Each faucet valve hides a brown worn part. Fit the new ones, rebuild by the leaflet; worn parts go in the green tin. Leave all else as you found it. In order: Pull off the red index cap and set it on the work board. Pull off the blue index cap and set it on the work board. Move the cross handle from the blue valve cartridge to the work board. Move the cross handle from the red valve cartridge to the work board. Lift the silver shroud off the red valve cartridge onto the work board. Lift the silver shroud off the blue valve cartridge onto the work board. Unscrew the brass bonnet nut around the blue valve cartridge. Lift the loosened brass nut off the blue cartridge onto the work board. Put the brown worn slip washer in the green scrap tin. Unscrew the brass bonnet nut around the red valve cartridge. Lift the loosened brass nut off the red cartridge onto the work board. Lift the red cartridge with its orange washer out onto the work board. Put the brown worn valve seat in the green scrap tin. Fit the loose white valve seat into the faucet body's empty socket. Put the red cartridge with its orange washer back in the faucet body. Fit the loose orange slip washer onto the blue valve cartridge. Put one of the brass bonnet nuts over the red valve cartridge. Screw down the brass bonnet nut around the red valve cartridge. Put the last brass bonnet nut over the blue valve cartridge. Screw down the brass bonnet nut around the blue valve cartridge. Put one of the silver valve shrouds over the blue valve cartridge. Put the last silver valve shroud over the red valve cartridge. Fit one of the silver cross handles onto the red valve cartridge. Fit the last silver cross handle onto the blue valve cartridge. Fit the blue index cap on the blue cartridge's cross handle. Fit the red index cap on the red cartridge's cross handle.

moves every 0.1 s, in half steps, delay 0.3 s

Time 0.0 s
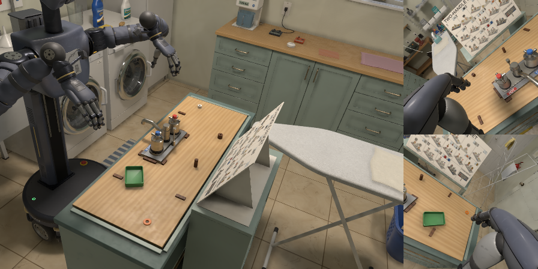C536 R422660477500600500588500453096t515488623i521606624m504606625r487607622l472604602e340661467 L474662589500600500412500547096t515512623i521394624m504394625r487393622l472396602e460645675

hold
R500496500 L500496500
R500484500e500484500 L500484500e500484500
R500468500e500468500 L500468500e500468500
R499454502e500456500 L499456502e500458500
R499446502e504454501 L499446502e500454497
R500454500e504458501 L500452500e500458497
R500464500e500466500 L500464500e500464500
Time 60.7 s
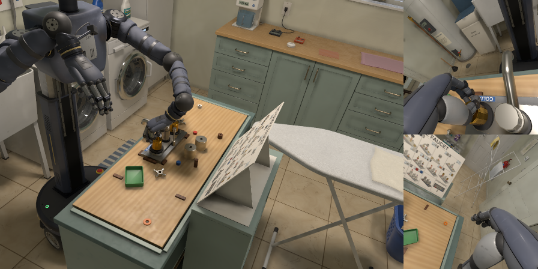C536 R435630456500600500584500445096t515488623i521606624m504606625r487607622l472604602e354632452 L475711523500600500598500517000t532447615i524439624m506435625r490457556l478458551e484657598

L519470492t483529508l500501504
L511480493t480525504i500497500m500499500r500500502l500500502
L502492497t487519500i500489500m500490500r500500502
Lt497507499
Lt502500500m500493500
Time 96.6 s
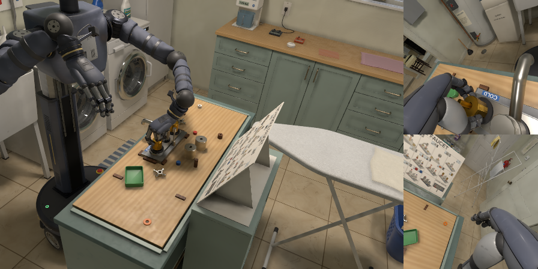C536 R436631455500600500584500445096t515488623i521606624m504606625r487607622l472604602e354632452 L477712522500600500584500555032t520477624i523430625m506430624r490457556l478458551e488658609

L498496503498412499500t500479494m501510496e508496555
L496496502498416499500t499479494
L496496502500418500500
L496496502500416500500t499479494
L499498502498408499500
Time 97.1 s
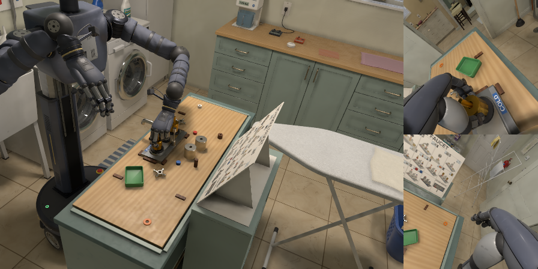C536 R436631455500600500584500445096t515488623i521606624m504606625r487607622l472604602e354632452 L477712522501600501522499598032t522476624i523429625m506430624r490457556l478458551e490657623

L499498502498402499500
L497496500498400499500t499479494
L500498500498400499500
L500498500500400497500t498479494
L500496500501412498500t499486497i499507499m500507498
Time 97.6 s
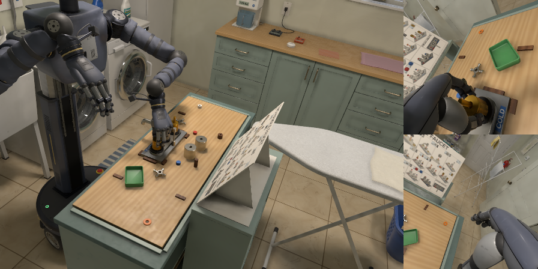C536 R436631455500600500584500445096t515488623i521606624m504606625r487607622l472604602e354632452 L477712522499600500442499582032t520476624i523429625m506429624r490457556l478458551e487665620

L500496500501444498500t500497500i500502500m500502500
L502498501501490498500t501501500i500499500m500499500
L500498503501548498500t502502500i500497500m500498500e522478537
L500498503500592500500t501502500i500496500m500496500
L500500503500610500500t500505500i500495500m500496500r500501501l500500501
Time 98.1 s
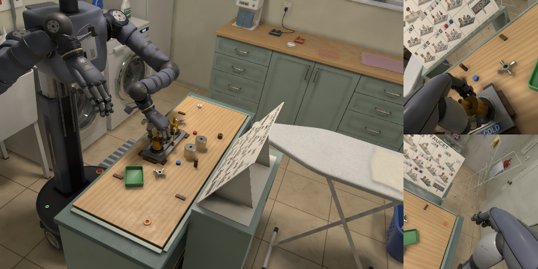C536 R436631455500600500584500445096t515488623i521606624m504606625r487607622l472604602e354632452 L477712521500600500407500537035t519479625i524428625m506428625r490457556l478458551e480672608

L499500502500612500500t497504500i500498500r500502504l501502503e531456567
L500500500500602500500t496503499i500499500l501503504e530444543
L500500500499592502500r500501506l500501503
L500500500499586502500t498500500l500501502
L500498500499584502500l500500502
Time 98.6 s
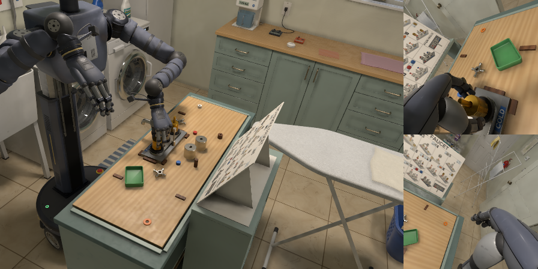C536 R436631455500600500584500445096t515488623i521606624m504606625r487607622l472604602e354632452 L477712522501600501471499596045t518483625i524424625m506424625r490459559l479460554e489661623

L503498500499582502500r500500502
L501500498499584502500t499500500r500500502l500500502
L500500500499586502500r500500502
L500500500500594503500r500500502l500500502
L500498500502602501500
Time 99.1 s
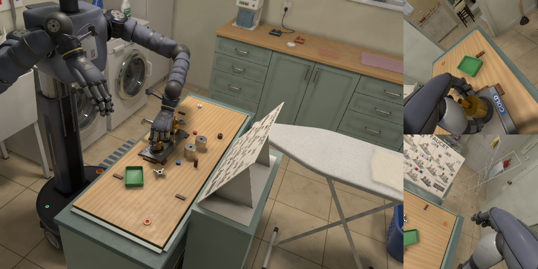C536 R436631455500600500584500445096t515488623i521606624m504606625r487607622l472604602e354632452 L477712522501600501546499589045t516484625i524424625m506423625r490459564l478460557e491655620

L498498499500610500500r500501501e474488394
L498500499500614500500l501500501e466472387
L498500499500600500500t500495500i500505500m501506500
L500498500501564498500m501509500
L502500501501530498500t500495500i500505500m500504500
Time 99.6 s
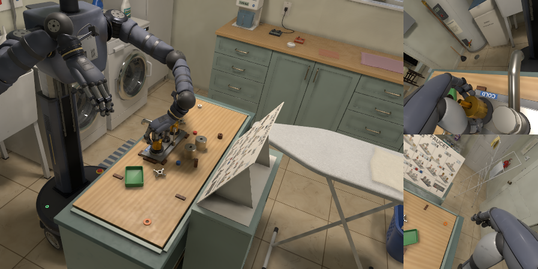C536 R436631455500600500584500445096t515488623i521606624m504606625r487607622l472604602e354632452 L477711522500600500597500525045t515484624i524424625m506423625r490460566l478461559e487656603

L500500503501510498500t500501500i500505500m500504500
Lt500497500i500501500m500501500
Lt501488498i499504499m500505499r500499498l500500498
Lt502479495i499507498m500508497r500500497
L502500501500486500500t502478494i499509497m499510496r500500497l501500497
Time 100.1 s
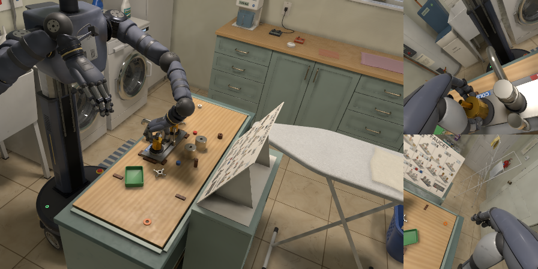C536 R436631455500600500584500445096t515488623i521606624m504606625r487607622l472604602e354632452 L477711522500600500599500485037t515481625i524429626m506430625r490460566l479461559e481652588

L502500501500450500500t502478494i499511497m499512496r500500497e525504550
L500500503500420500500r500500497l501499498
L500500503500406500500i499511498r500500497l500500498
L500500503500418500500r500500497l500500498e528508585
L500500500499454502500
